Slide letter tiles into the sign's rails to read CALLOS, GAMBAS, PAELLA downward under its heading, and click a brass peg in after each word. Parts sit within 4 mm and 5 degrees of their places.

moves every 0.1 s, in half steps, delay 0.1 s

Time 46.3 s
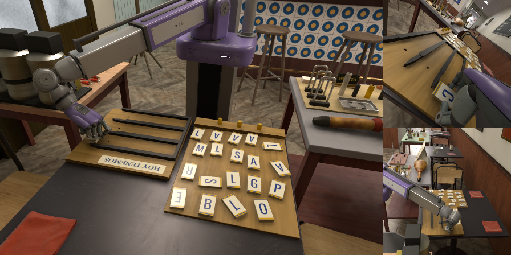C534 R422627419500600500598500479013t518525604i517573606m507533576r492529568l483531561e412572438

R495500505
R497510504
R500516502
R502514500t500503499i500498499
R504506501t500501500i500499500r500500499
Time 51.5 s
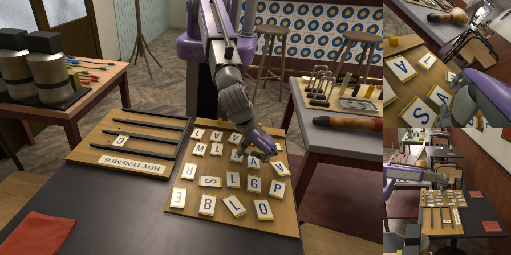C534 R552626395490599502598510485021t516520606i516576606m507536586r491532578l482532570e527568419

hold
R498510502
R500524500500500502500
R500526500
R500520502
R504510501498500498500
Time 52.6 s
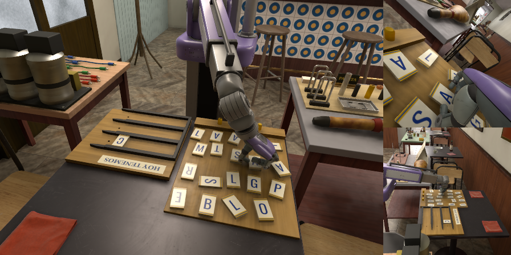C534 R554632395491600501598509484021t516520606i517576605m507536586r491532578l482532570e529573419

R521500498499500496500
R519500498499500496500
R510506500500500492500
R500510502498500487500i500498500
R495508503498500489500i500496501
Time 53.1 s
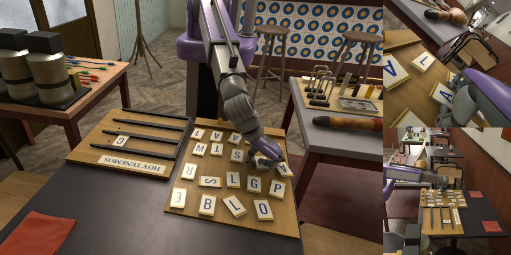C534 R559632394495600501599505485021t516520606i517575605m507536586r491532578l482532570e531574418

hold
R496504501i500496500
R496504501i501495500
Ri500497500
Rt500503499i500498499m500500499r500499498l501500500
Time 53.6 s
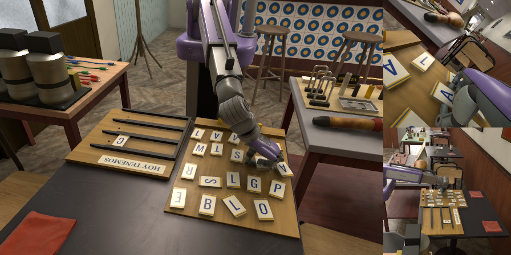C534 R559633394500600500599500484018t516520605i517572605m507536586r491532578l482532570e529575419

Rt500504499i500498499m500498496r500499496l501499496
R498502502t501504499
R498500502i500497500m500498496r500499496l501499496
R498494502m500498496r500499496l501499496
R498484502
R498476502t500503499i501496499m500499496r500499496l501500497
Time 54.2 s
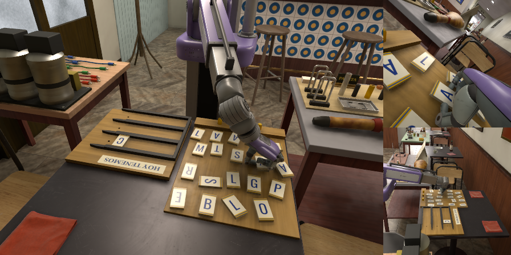C534 R559633394500600500599500485015t517522605i517571605m507534581r491530574l483531565e529575419

R494470501500504500500i501495499r500499496
R478462500500514500500
R462458496500522500500m500500498r500500497
R448464496500532500500
R440472494500538500500
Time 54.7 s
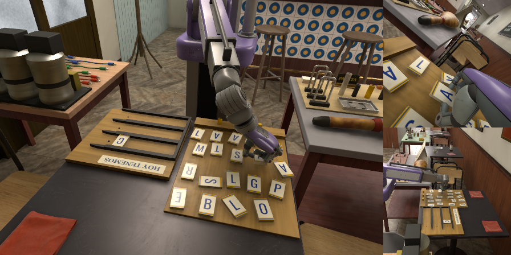C534 R555625393500600500597500476014t517523605i517571605m507533577r492529570l483531561e525568421

R434480495500540500500
R434488495500540500500
R434494495500540502500
R436496495500540502500
R436498495498540500500
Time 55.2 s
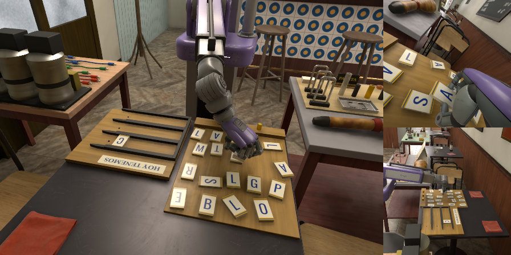C534 R539621392500600500583500444014t517523605i517571605m507533576r492529570l483531561e514565428

R435498497498540500500
R435498497500540502500
R435498497500540502500
R437498499500540502500
R434498501500542502500
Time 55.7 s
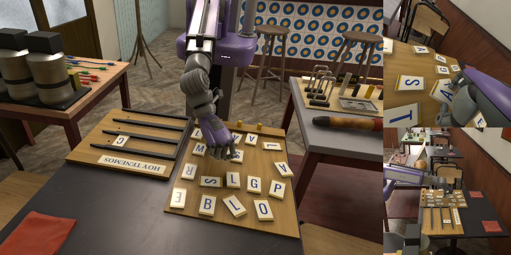C534 R522620390500600500558500418014t517523605i517571605m507533576r492529570l483531561e506564435

R436498501500542500500
R436498501500540500500
R438498504500540502500
R438498506500540502500
R437498508500540502500
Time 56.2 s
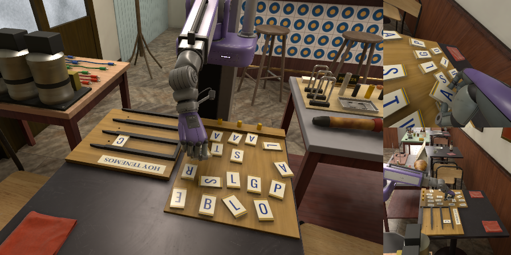C534 R506620390501600500525500403014t517523605i517571605m507533576r492529570l483531561e499564440

R439498508500540502500
R439498508500540502500
R441498510500540502500
R438498512500542502500
R438500514500540500500
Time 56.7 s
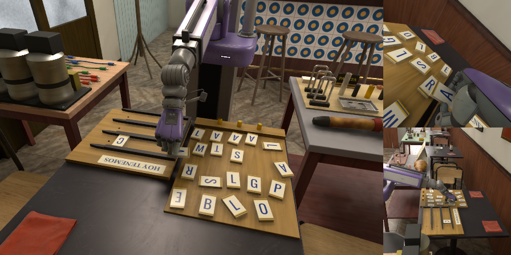C534 R490620392500600500488500401014t517523605i517571605m507533576r492529569l483531561e495564444

R440500514500540500500
R440500516502540502500
R441498519502540502500
R443498521502540502500
R441498521500542500500
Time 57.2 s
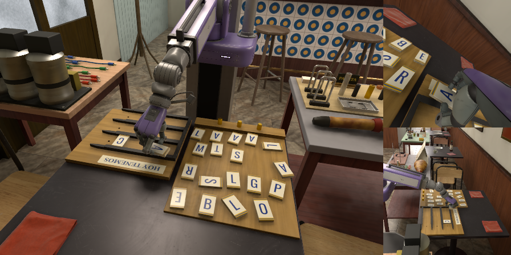C534 R474620396500600500454500411014t517523605i517571605m507533576r492529569l483531561e490564446

R441500521500542500500
R440500523502542502500
R444500525502540502500
R443498527502540502500
R441498527502540500500
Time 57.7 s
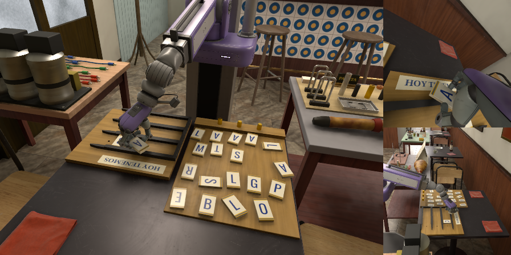C534 R459620401500600499425500434014t517523605i517571605m507533576r492529569l483531561e486564446

R441498527502540500500
R443500529500540500500
R443498529500542502500
R443498529502542502500
R443498529502540500500
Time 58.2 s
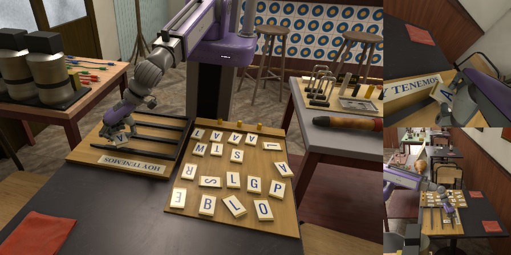C534 R444620409500600499406500465014t517523605i517571605m507533576r492529569l483531561e478564445

R445500532502540500500
R444502534502542500500
R445506532500540500500
R447512530500538500500
R451516529502534502500
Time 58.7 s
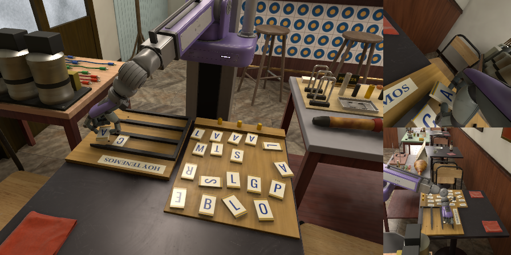C534 R430621416501600499400501501014t517523605i517571605m507533576r492529569l483531561e469565442

R465520521502526502500
R479522514500516500500
R491516506500508500500
R495504503
hold
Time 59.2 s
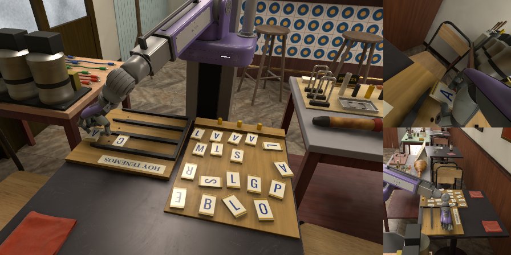C534 R422626421500600499402500521014t517523605i517571605m507533576r492529569l483531561e462569440

R500498502
hold
hold
R502498500
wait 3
R500500502500504500500
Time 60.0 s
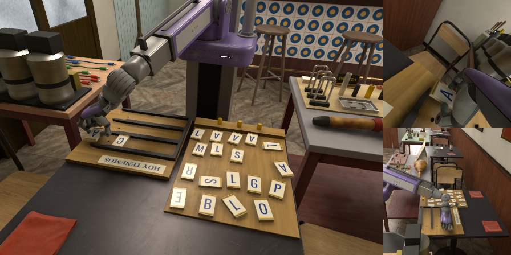C534 R422626421500600500402500521014t517523605i517571605m507533576r492529569l483531561e462569440

R499500504500508500500
R499500504500508500500
R499502504500508498500
R500508502
R500516502
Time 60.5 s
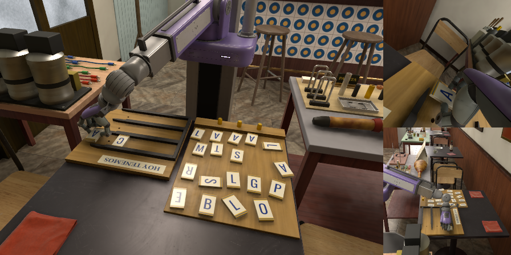C534 R422627422500600500404500527014t517523605i517571605m507533576r492529569l483531561e462570439

R500516500
R500512500t499502499i500496498r500500498
R502506500t500501500i500499500r500500499
R506502501t500499500i500501500r500500501l500500501
R510498500r499500500l499500500
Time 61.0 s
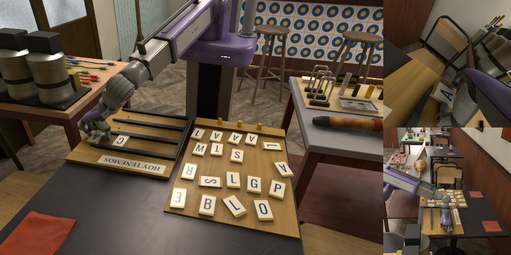C534 R422630421500600500404500527015t517523605i517572605m507533576r492529569l483531561e461573439

R515498497t500499500i500501500r500500499l500500499
R520496494498496491500t500499501i500501500r500500499l501500500
R522494492495494483500t500497501i500503500l501500500
R524492493494492478500i500503500
R526492491496492481500
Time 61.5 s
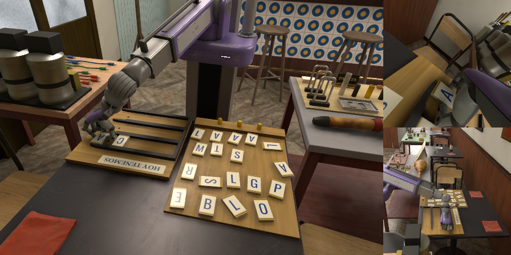C534 R427629420508600498403508524019t517520606i517575606m507533576r492529570l483531561e463571439

R546494487497494487500
R564498486499498494500
R572498486
R564498488
R538500493i500499500
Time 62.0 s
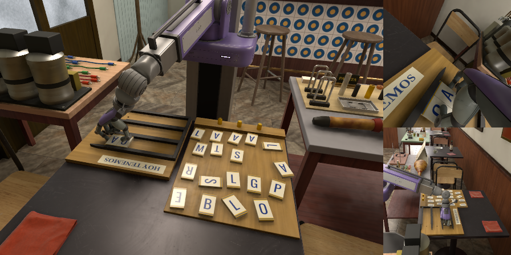C534 R441628416515599497403516521021t517519606i517577606m507533576r492529570l483531561e470568438

hold
hold
R500498500
Rt499501500
hold
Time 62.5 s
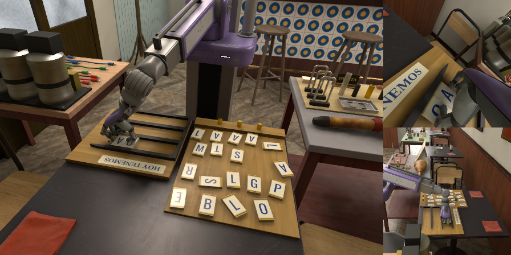C534 R444628416516599497404516521021t517519606i517576606m507533576r492529570l483531561e474568437

hold
hold
R502484498
R509468494500498500500
R535462477500492502500i500501500m500501502r500500502l500500502
R562466457500486502500m500502506r500501503
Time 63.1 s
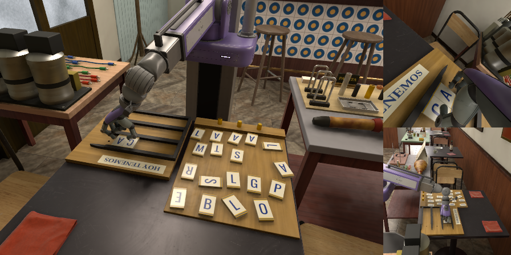C534 R446624414516599497403516520020t516519606i517576606m507533576r492529570l483531561e475566437

R581478443500482502500m500502508r500500505l500500502
R590490437500480502500m499502507r500500504l500500505
R595496434500478502500m499502505r499501505l500502507
R593498435500478502500l499502507
R591498435500478502500m500501502l500501503
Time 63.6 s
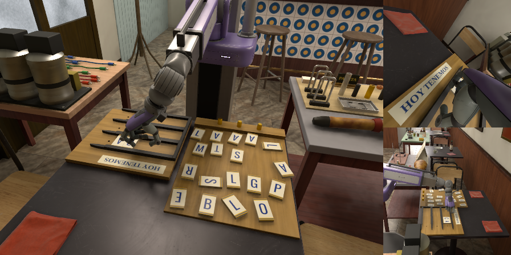C534 R468621399513599500401513503022t516520606i517577606m506536585r491530576l483531567e492562427

R593498435500478502500l500501502
R593498435498478502500
R593500435498478502500
R592500437498480502500
R592498437500480502500l500500501
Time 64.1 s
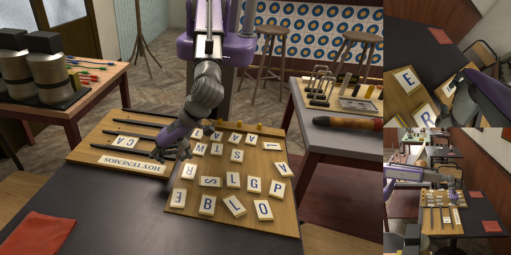C534 R492621382510599502402510483022t516520606i517577606m506536587r491531578l482532570e512563415

R592498437500478502500
R590498437498478502500
R593498435498478502500
R591502435498480502500
R583510441498480500500
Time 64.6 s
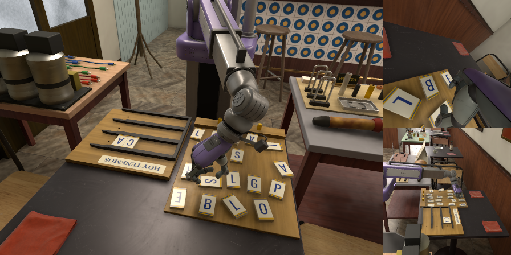C534 R517621365506600504407507465022t516520606i517577606m506536587r491531578l482532570e533564402

R573520450498482500500
R552526464498488500500
R529526479498494500500
R511514494
R502504500498498500500
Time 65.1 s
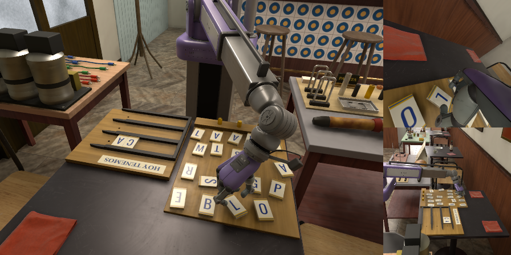C534 R531627354505600503411506455022t516520606i517577606m506536587r491531578l482532570e546569393

hold
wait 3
R500496502
R498496502
R498496502
hold
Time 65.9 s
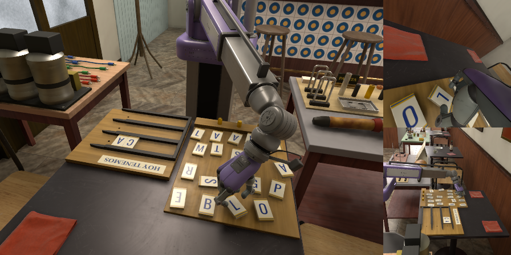C534 R531627354505600503411506454022t516520606i517577606m506536587r491531578l482532570e546570393

hold
R499510504
R499524504
R499526504
R500518502
R492508498
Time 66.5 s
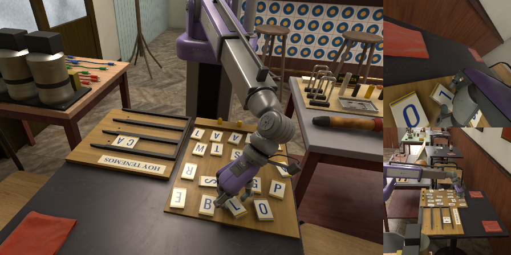C534 R531631355505600503411506454022t516520606i517577606m506536587r491531578l482532570e546573393

R487504495
R490506498497500505500
R500510502494500511500i500498500
Ri500496501
Ri500496501
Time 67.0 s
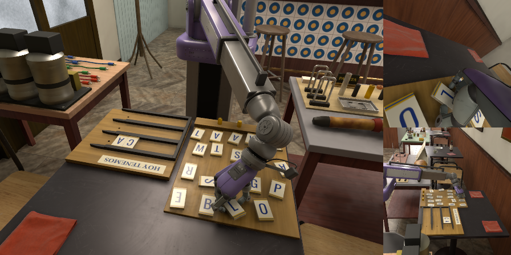C534 R529633354501600500411502454021t516520606i517576605m506536587r491531578l482532570e547576394

R500504502i500495500
Ri500495500
R500502502
Rt501502500i500499500
Rt501504499i500498499m500499496r501499496l501500498
Rm500498496l501499496
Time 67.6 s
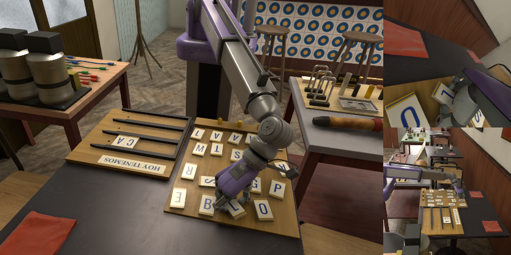C534 R529633354500600500411500454018t516520605i517571605m506536587r491531578l482532570e547576394

Ri501497499m500498496r501499496
R500494502m500498496r500499496l501499496
R499484504t500503499m500498496r500499496l501500496
R497474504i500496500m501499496r500499496l501500497
R493468505500498500500m501499496r500499496l501500498
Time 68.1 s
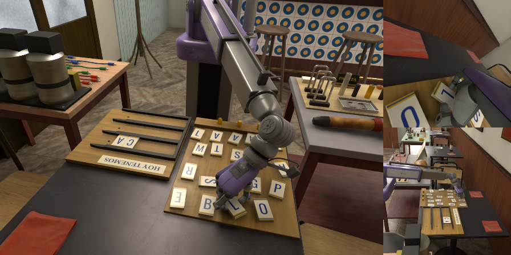C534 R530631354501600500411501454015t517522605i518571604m506533580r492530572l483531563e547575394

R481462512500488500500
R465458521500478500500
R450462533500468500500m500500498r500500497
R441468537500462500500
R437480540500460500500
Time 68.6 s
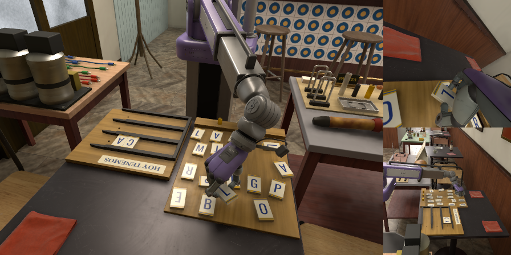C534 R522622359500600501420501439014t517523605i517571606m507533576r492529570l483531561e540568401

R435488540498460500500
R437496538498460500500
R437496538500460500500
R437498538500460500500
R435498540498460500500
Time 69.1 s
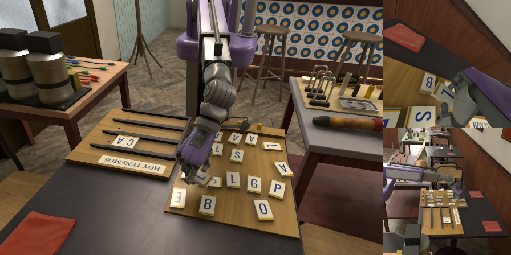C534 R506620368500600501447501415014t517523605i517571606m507533575r492529569l483531561e519565417

R435498540498460500500
R437498540500460500500
R437498540500460500500
R437498538500460500500
R437498538500458502500
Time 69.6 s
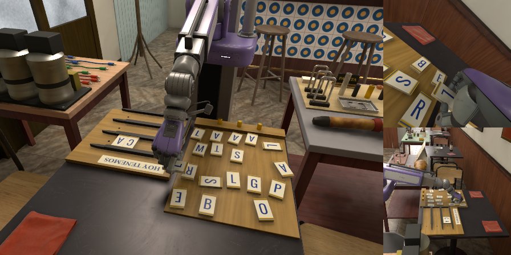C534 R490620378501600500480500402014t517523605i517571606m507533575r492529569l483531561e498565429

R437498538500458500500
R437498540500458500500
R437498538500460500500
R439500539500460500500i501495498
R437500538500458500500
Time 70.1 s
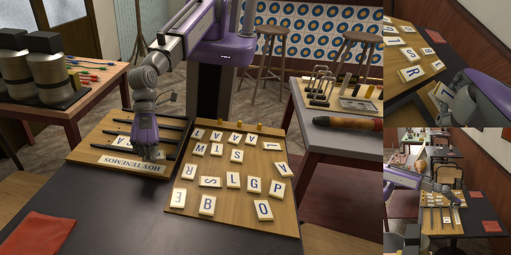C534 R474620388501600500516500401014t517523605i517571606m507533575r492529569l483531561e477565437

R437498538500458500500
R437498538502460500500
R437498538502460500500
R437500538500460500500
R437500538500460500500
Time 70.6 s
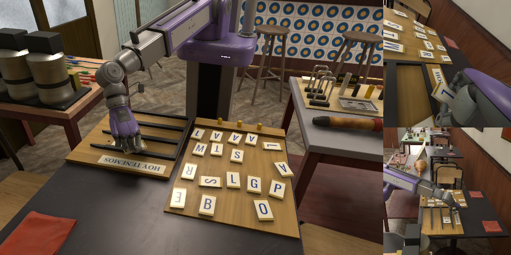C534 R457620398501600500551500414014t517523605i517571605m507533575r492529569l483531561e455565440

R437498538502458500500
R437498538502458500500
R439498539500460500500
R437498538500460500500
R437498538502460500500
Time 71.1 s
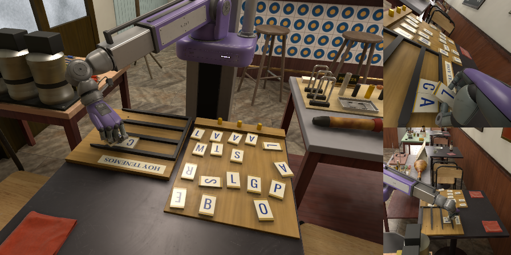C534 R441620408501600499578499438014t517523605i517571605m507533575r492529569l483531561e435565441

R438502536502460502500
R439506537502460502500
R442512535502462500500
R449518532502466500500
R462522525502474500500
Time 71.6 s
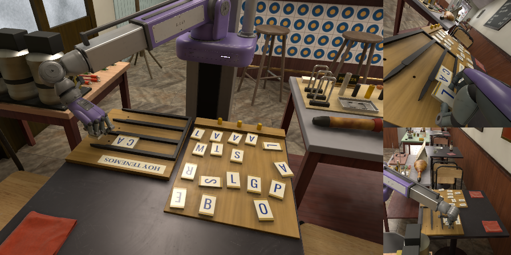C534 R426622417501600499595499469014t517523605i517571605m507533575r492529569l483531561e417567440

R476522516502484500500
R488514508502492502500
hold
hold
hold
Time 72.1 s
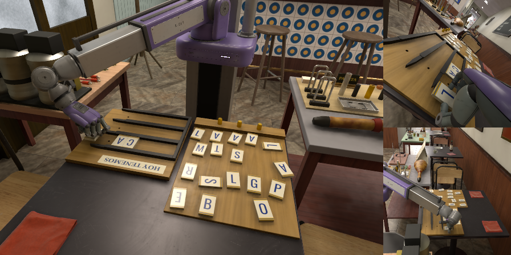C534 R421626420500600500598500479014t517523605i517571605m507533575r492529569l483531561e411571439

hold
R502500500
hold
R502500500
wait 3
R502506498
R502514498
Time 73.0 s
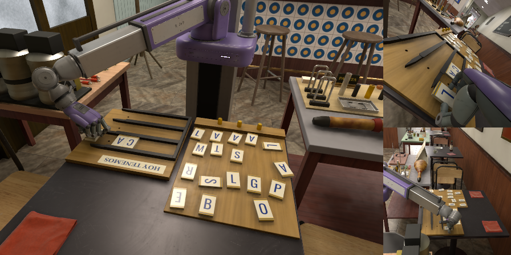C534 R421626420500600500598500479014t517523605i517571605m507533575r492529569l483531561e411571439

R502516498
R502512500t500502500i501497499
R504506501498498500500t500501500i500499500r500500499l500500501
R506500499t500499500i500501500r500500501l499500500
R511496498500500500500r499500500l501500500
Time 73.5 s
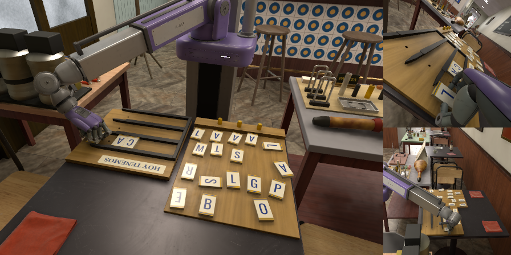C534 R422630419500600500598500479015t517522605i518571605m507533575r492529569l483531561e412574438

R515496499500500498500t500499500i500501500r500500499l501500500
R519494498498500489500t500499500r500500499l501500500
R521494498496500479500t499497501i499503499
R519492498495502474500
R523492497495500476500i500502500
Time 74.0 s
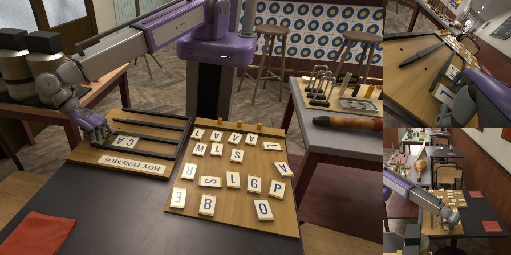C534 R426629418507600499598493480018t516520605i517573605m507533575r492529569l483531561e412575438

R544496493497500485500
R566498487
R572498486
R564498488
R540498494
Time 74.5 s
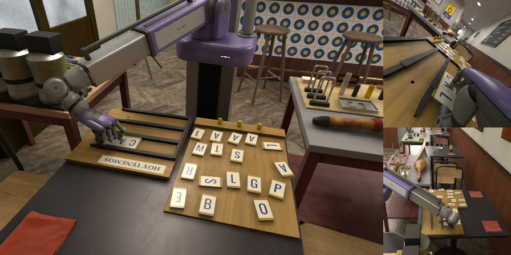C534 R439628416518598497596481480021t516518606i517575605m507533575r492529569l483531561e419578437

R515498497498500498500
hold
hold
R500498502i500501500m500501503r500500502l500500502
Rt501501500m499502507r500501503l499501506
R502490502m499503508r500500504
